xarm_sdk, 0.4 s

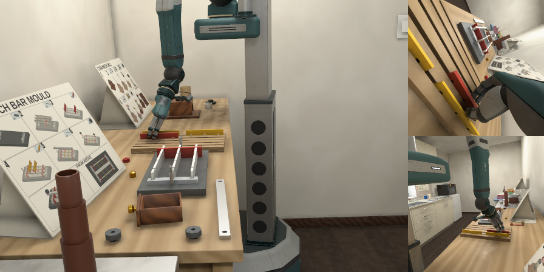R 239 466 37, 39 5 -92, -13 99 0, 22, tips 16 28 125, 21 65 126, 4 65 125. Base. Camera -265 1839 412, 22 -94 -26, -98 -21 -5
arm.set_servo_cartesian([238.6, 465.7, 37.4, 179.9, 23.5, -172.3])
arm.set_gripper_position(197)
arm.move_thumb(15.7, 28.1, 124.9)
arm.move_index(20.8, 65.2, 125.6)
arm.move_middle(3.8, 65.5, 124.8)
base.move(0.0, 0.0, 0.0)

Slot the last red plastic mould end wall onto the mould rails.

arm.set_servo_cartesian([238.8, 465.5, 36.5, 180.1, 23.5, -172.3])
arm.set_gripper_position(68)
arm.move_thumb(15.2, 37.1, 124.0)
arm.move_index(20.7, 56.6, 124.9)
arm.move_middle(3.8, 58.4, 124.9)
base.move(0.1, 0.0, 0.0)
